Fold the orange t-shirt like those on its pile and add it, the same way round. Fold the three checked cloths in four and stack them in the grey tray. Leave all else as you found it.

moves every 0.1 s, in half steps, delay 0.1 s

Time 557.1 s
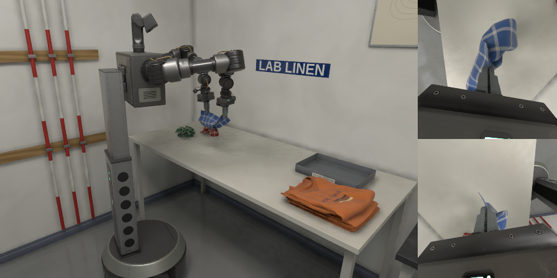C520 R525612680500600509424506435002e531523617 L497612711510600499575494565002e461520760

R468426512504516495500e482428508 L480426525504516495500
R464426510504516495500e480432508 L481426523504516495500
R459424506503516497500e479438505 L481426523503516497500
R457424506501514496500e475432506 L481424523503516497500
R461430503501514496500e468422507 L482430519503514497500
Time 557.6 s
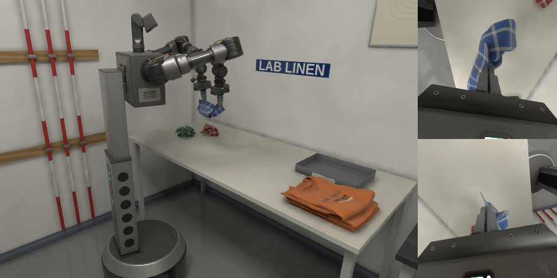C520 R516593683506599512416511447002e526505619 L492593718513599500584489554002e451503767

R463440501501512496500 L485438518503512497500e464446510
R472456500503510499500 L487456512503508499500e471452502
R480472501 L493472508501506498500e477460498
R494486500500502500500
L502496501
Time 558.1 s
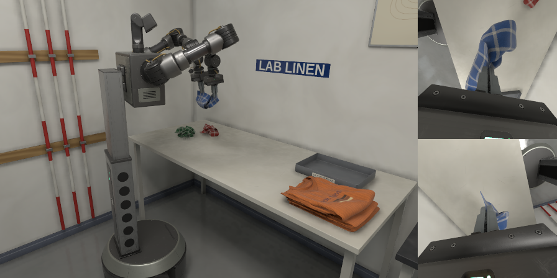C520 R509582684509599513413514453002e522495619 L489582721515599500587486547002e446494768

R502500501
hold
hold
hold
hold
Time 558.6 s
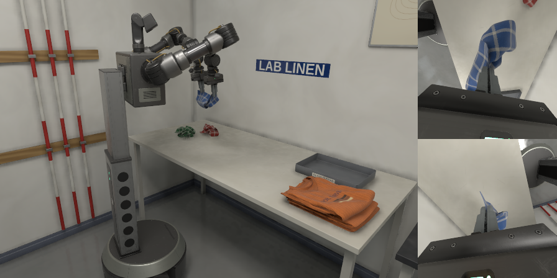C520 R509581684509599512413514453002e521495620 L490581721516599500587486547002e445493768

R499500497 L501498498
hold
hold
R500498500
hold
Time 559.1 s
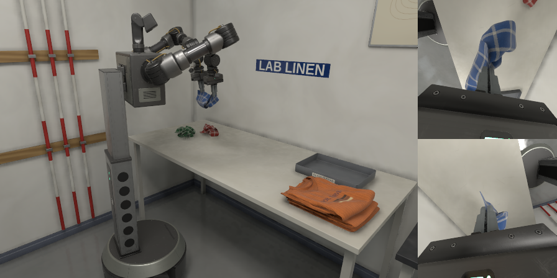C520 R509581684509599512413514453002e521495619 L490581721516599500587486547002e445493768

hold
hold
hold
L500500500500500500510
L498498499500500500505
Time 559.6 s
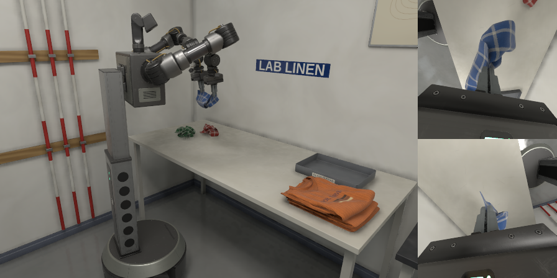C520 R509581684509599512413514453002e521495619 L490581721516599500587486547002e445493768

L498498499500500500518
L500496500
L500496500502500501526
hold
hold
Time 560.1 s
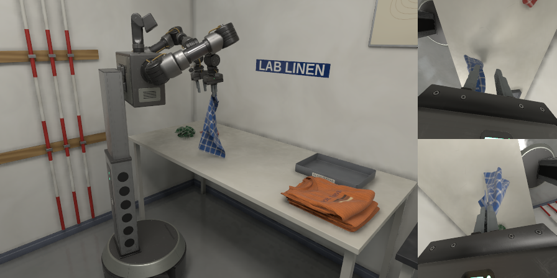C520 R509581684509599512413514453002e521495619 L489580721515599501587486547041e445493768

hold
R499496502 L495500509495502496504
R500488506500502500500 L484500522488502493500
R500476513 L466504545482502491500
R499462521 L451506569479502488500
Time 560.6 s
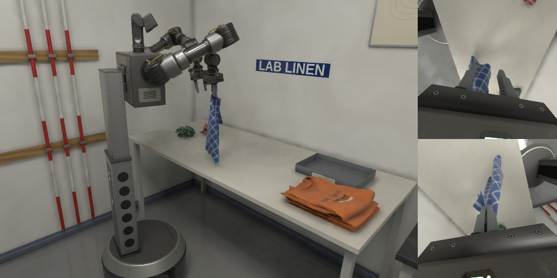C520 R509580684509599513412514454002e521494620 L488580723518598496587486546047e443493772

R497456525499500497500 L444510577477504487503
R500460523e477468515 L448512566476504485500
R502468518499500497500e474464512 L460518545474506484500
R507474509e476466506 L471526528470506483500
R508478507501500498500e482474504 L480536518468506482500
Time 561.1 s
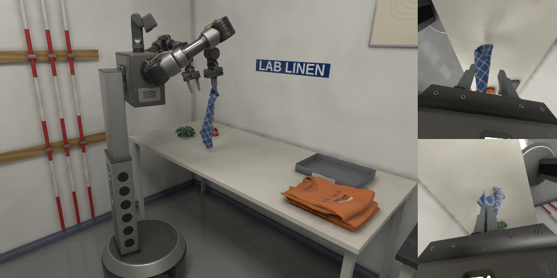C520 R509571689510599511413514454002e517488622 L477583738528593476587485546050e421504797

R510480508e486482503 L481548517467504479500
R507480511501500498500 L482558515467504479500
R507482511 L482570515465504479500e409604539
R505484510501500498500 L484578509465506479500
R506488507501500498500 L485586505468504478500
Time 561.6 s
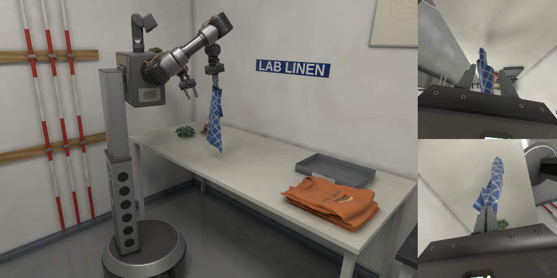C520 R511566691511599512413516454002e513483623 L473598741541576449587484547050e395532812

R507490505 L487588500470504478500
R507492505503500499500 L491582497473504481500
R505496504 L493568495478504485500
L498548495484502490500
R502500501 L499528497491500495500
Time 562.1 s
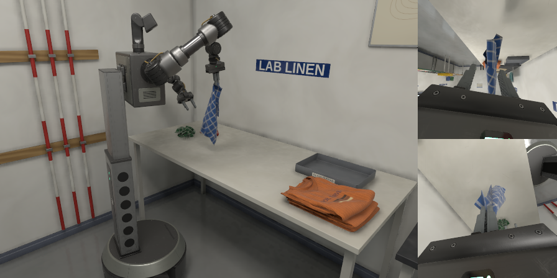C520 R513565693512598513413517454002e513482624 L470616741548558434586482548050e385550813

hold
hold
L499500497
hold
hold
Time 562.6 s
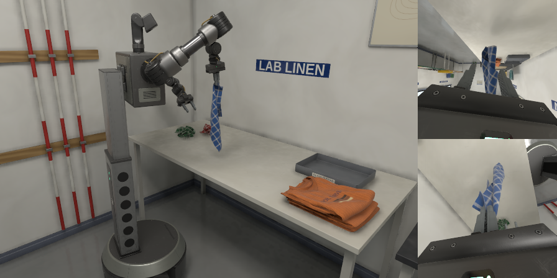C520 R513565692512598513413517454002e513482624 L470617741549556433586482548050e385551813

hold
hold
hold
hold
L500500500
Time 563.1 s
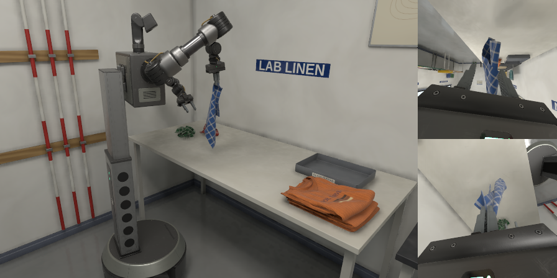C520 R513565693512598513413517454002e513482624 L470617741549556433586482548050e385551813

hold
hold
hold
hold
hold
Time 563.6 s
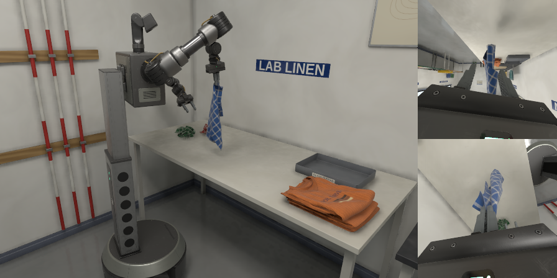C520 R513565693512598513413517454002e513482624 L470617741549556433586482548050e385551813

hold
hold
hold
hold
hold
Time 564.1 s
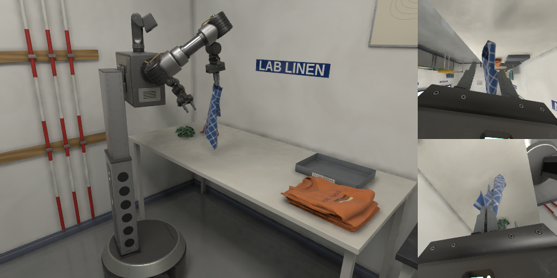C520 R513565693512598513413517454002e513482624 L470617741549556433586482548050e385551813

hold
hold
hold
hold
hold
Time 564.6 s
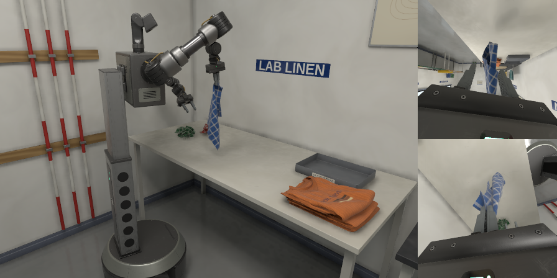C520 R513565693512598513413517454002e513482624 L470617741549556433586482548050e385551813

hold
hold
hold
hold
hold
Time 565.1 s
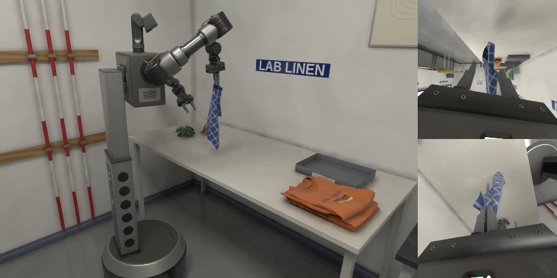C520 R513565693512598513413517454002e513482624 L470617741549556433586482548050e385551813

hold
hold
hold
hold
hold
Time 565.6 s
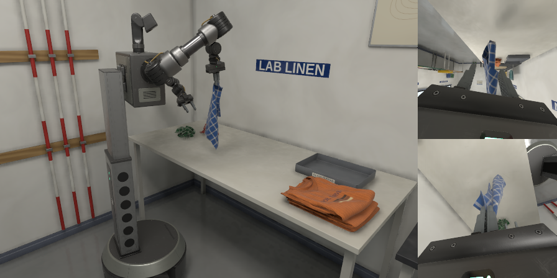C520 R513565693512598513413517454002e513482624 L470617741549556433586482548050e385551813

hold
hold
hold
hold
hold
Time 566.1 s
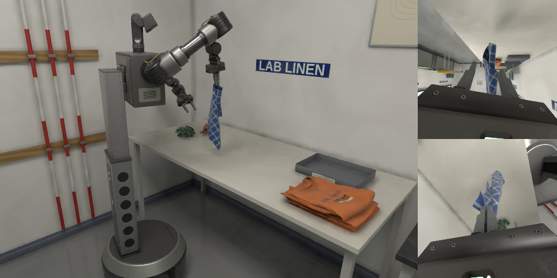C520 R513565693512598513413517454002e513482624 L470617741549556433586482548050e385551813

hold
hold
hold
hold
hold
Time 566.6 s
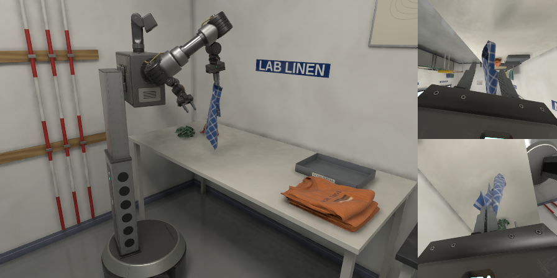C520 R513565693512598513413517454002e513482624 L470617741549556433586482548050e385551813

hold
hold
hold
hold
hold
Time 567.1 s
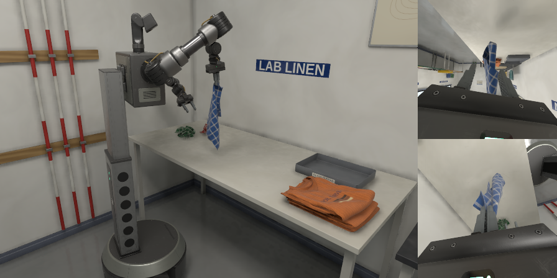C520 R513565693512598513413517454002e513482624 L470617741549556433586482548050e385551813

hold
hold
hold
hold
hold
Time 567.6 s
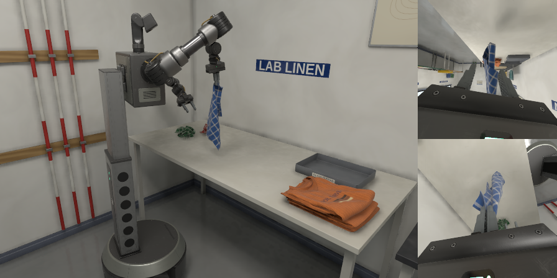C520 R513565693512598513413517454002e513482624 L470617741549556433586482548050e385551813

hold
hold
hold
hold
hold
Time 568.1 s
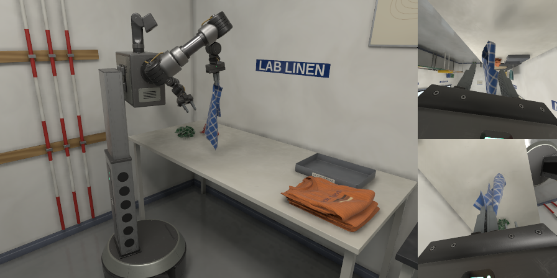C520 R513565693512598513413517454002e513482624 L470617741549556433586482548050e385551813

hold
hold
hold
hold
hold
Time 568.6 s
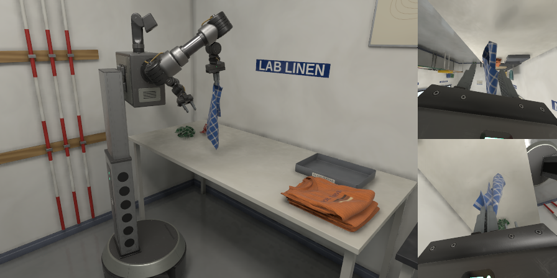C520 R513565693512598513413517454002e513482624 L470617741549556433586482548050e385551813

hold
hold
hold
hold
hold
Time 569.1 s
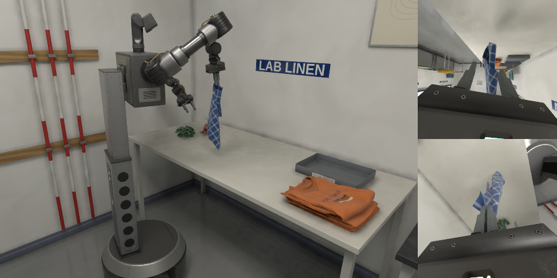C520 R513565693512598513413517454002e513482624 L470617741549556433586482548050e385551813

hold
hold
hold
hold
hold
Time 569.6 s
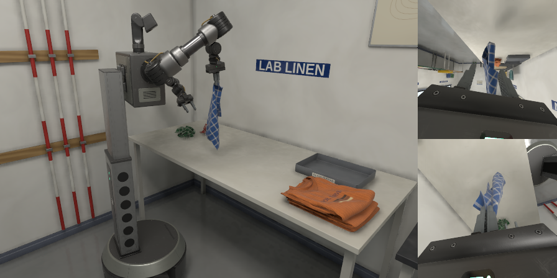C520 R513565693512598513413517454002e513482624 L470617741549556433586482548050e385551813

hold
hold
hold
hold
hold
